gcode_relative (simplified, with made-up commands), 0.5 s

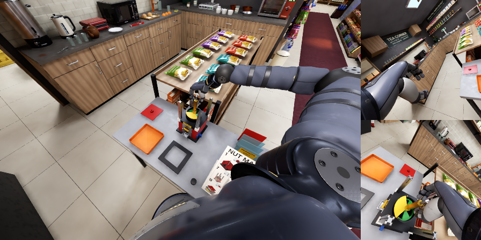R 517 -331 281, -1 -1 -100, 93 37 -1, 28, tips 15 25 124, 24 68 125, 6 68 125, -10 40 65, -21 39 60. L 459 370 474, 52 -25 -82, -74 35 -57, 35, tips 15 -22 124, 24 -71 125, 7 -71 125, -10 -40 66, -22 -39 59. Base. Head -27 52. Camera 117 -34 737, 55 -28 -79, -45 -89 0

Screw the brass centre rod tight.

T1 G91 G1 X0.7 Y-0.5 Z1.1 A-0.2 B0.1 C39.6 S27.6
T1 M100 (ring) 0.0 0.3 1.4
T2 G91 G1 X0.0 Y0.0 Z0.0 A0.0 B0.0 C0.0 S34.3
